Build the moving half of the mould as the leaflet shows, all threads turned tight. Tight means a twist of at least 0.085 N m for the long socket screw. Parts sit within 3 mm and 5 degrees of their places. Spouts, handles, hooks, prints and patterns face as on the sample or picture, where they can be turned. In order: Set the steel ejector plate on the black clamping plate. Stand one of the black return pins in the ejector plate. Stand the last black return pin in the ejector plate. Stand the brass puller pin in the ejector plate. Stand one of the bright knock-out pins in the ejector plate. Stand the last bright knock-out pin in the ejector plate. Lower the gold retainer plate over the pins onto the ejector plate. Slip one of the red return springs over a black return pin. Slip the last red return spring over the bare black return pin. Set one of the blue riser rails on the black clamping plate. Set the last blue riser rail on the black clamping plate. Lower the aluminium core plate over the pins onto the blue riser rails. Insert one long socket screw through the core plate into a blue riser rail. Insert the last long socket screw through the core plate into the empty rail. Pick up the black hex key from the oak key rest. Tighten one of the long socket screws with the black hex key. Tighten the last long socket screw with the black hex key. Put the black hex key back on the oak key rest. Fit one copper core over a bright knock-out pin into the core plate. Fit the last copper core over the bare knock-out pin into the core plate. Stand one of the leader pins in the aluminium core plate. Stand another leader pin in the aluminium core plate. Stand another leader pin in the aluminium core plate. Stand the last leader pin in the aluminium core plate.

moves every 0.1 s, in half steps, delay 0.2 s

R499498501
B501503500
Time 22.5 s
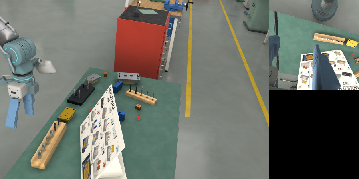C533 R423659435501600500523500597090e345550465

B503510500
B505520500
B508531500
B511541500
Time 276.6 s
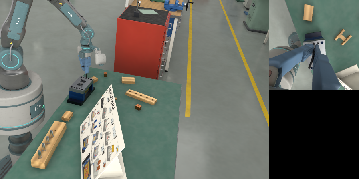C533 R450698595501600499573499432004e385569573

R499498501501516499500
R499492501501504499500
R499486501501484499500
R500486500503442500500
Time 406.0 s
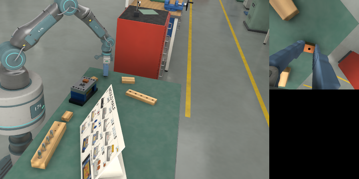C533 R475729654499600508486492599030e419601607

R496466496500504500500
R491446477501518499500
R485438452500534500500
R475438420500554500500
R469448397499572501500
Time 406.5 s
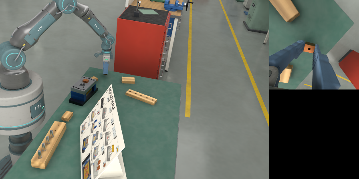C533 R474722651500600509493491599030e415594603

R465452384497582500500
R463454383497586500500
R462454382497586500500
R463454380499586501500
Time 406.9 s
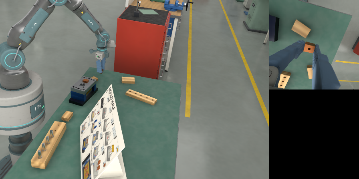C533 R469712631504600508542491590030e405581590

R463452380499586501500
R463452380499586501500
R463454380497586500500
R463454380497584500500
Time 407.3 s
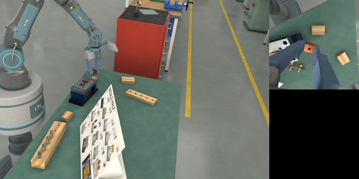C533 R461703607507600506586491550030e393572576

R465456384497582500500
R466462391499578501500
R472490411497564503500
R479518435496546501500
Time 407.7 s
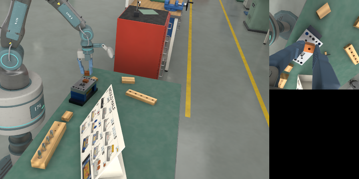C533 R455695584509600501599491495030e380566567

R488536463496526501500
R496534484
R497520497500502500500
hold
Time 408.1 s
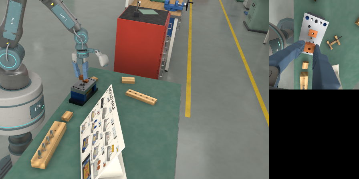C533 R451699573508600498594492467030e382567565

hold
hold
hold
hold
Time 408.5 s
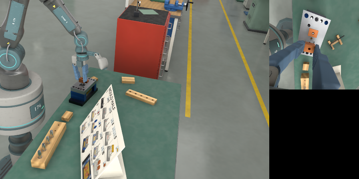C533 R451701573508600498594492466030e382567565

hold
R499498499
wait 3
R497500500
R499502501499500499500
R499506501499500496500
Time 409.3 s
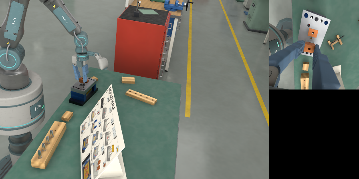C533 R451701573508600498594492466030e383567565

R499506499499500496500
R497508497497500497500
R499508499
R497508500497500500500
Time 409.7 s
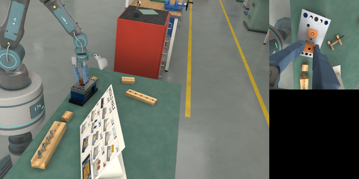C533 R452703573510599497594489466030e383567566

R499508499499500499500
R497508497499500499500
R499508499499500499500
R497504500
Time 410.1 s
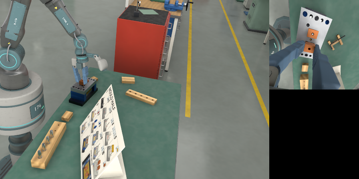C533 R452705573511599495594488467030e385568566

R496500501
R494498500
R493498501
hold
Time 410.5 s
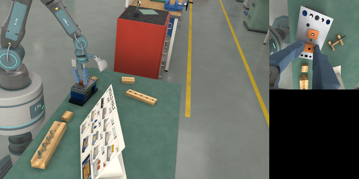C533 R452706573511599495593487467030e386568567

hold
R497498503
R497498506
R497498506501500501500
R496498504504500501500
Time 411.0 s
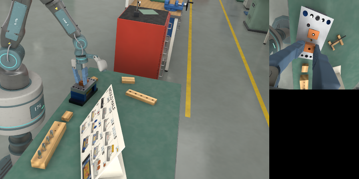C533 R451706573511599494594487467030e386568567

R497500503507500501500
R499504501509500503500
R499506501
R499506501
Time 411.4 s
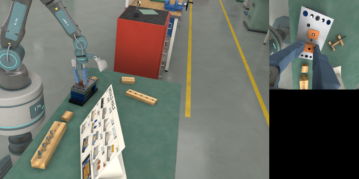C533 R451706573511599497594489467030e386568566

hold
hold
R499506501
R499508501
R499512501
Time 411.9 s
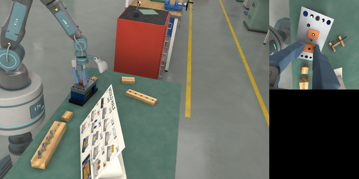C533 R451707573510600498594490467030e387569566

R499514501
R499516501
R497516500
R497516500
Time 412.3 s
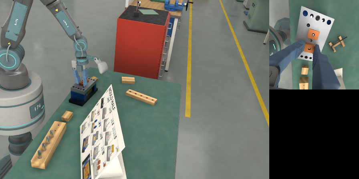C533 R451708573509600498594491467030e389569566

R497516500
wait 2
R497508500
R497502500500500500510
R497500500500500500506
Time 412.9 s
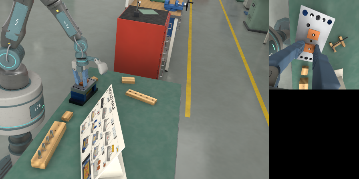C533 R452709573509600498594491467030e389569566

hold
hold
hold
hold
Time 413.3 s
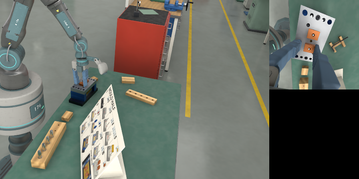C533 R452709573509600498594491467036e389569566

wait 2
R497486500
R499472499
R496462484500496500500
R491466463500490500487
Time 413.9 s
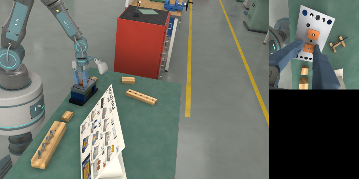C533 R452707573509600498594491467036e387568566

R485480429501482501500
R478496400500474503500
R472506377500468503500
R469508369499464504500
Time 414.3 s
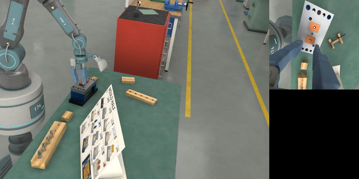C533 R450702563509600500597491475030e382567561

R467510365497464503500
R469510363497464503500
R467510362496464504500
R467508362496462504500
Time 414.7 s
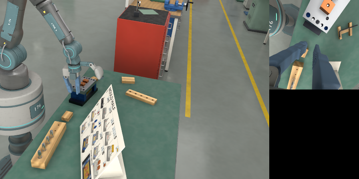C533 R444704537507600502600493500023e382567552

R469508363496462504500
R469508363496462504500
R469510363496464504500
R469510366496464504500
